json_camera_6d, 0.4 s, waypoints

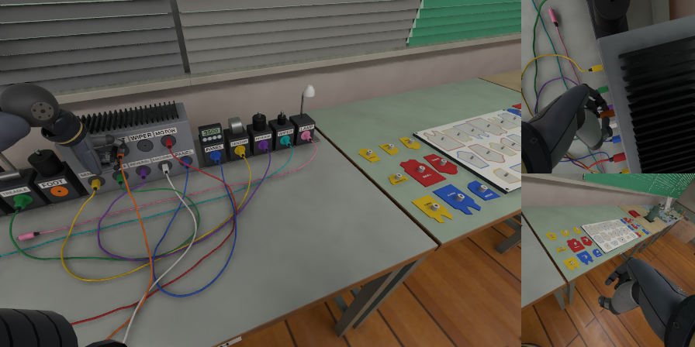R 488 55 245, -20 60 77, 64 -51 57, 13, tips 15 27 125, 15 67 126, 7 43 74, -10 40 66, -22 39 60. L -351 -51 609, 52 -6 85, 46 -82 -34, 0, tips 12 -37 104, 18 -59 108, 7 -45 63, -10 -43 56, -22 -42 51. Base. Head 20 43. Camera 1297, 0 -74 -67
{"right": {"position": [0.488, 0.055, 0.245], "rotation": [-0.738, -0.611, 0.285, 0.644, -0.513, 0.567], "gripper": 0.013, "thumb": [0.015, 0.027, 0.125], "index": [0.015, 0.067, 0.126], "middle": [0.007, 0.043, 0.074], "ring": [-0.010, 0.040, 0.066], "little": [-0.022, 0.039, 0.060]}, "left": {"position": [-0.351, -0.051, 0.609], "rotation": [-0.719, -0.570, 0.397, 0.464, -0.819, -0.337], "gripper": 0.000, "thumb": [0.012, -0.037, 0.104], "index": [0.018, -0.059, 0.108], "middle": [0.007, -0.045, 0.063], "ring": [-0.010, -0.043, 0.056], "little": [-0.022, -0.042, 0.051]}, "base": [0.000, 0.000, 0.000], "head": [0.349, 0.742]}

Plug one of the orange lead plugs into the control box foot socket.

{"right": {"position": [0.488, 0.054, 0.249], "rotation": [-0.739, -0.609, 0.288, 0.644, -0.512, 0.569], "gripper": 0.013, "thumb": [0.015, 0.028, 0.124], "index": [0.014, 0.067, 0.125], "middle": [0.007, 0.043, 0.074], "ring": [-0.010, 0.040, 0.066], "little": [-0.021, 0.039, 0.060]}, "left": {"position": [-0.351, -0.053, 0.611], "rotation": [-0.717, -0.574, 0.395, 0.465, -0.816, -0.343], "gripper": 0.000, "thumb": [0.014, -0.043, 0.101], "index": [0.019, -0.051, 0.104], "middle": [0.007, -0.045, 0.063], "ring": [-0.010, -0.043, 0.056], "little": [-0.021, -0.041, 0.052]}, "base": [0.000, 0.000, 0.001], "head": [0.349, 0.742]}
